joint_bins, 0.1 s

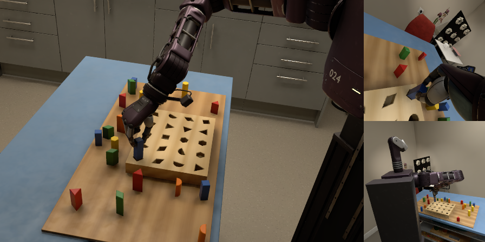R joints 78 62 -111 110 36 -39 61, 484 -221 97, 0 -1 -100, 96 27 0, 7, tips 13 25 104, 13 50 105, 5 38 53, -8 35 47, -18 35 43. Torso joints 775. Base. Camera 676 475 675, -33 -75 -58, -93 35 8

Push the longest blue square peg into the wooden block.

127 128 128 127 127 129 129 0 128 128 128 128 128 128 128 128 128 128 128 128 128 128 128 128 128 128 128
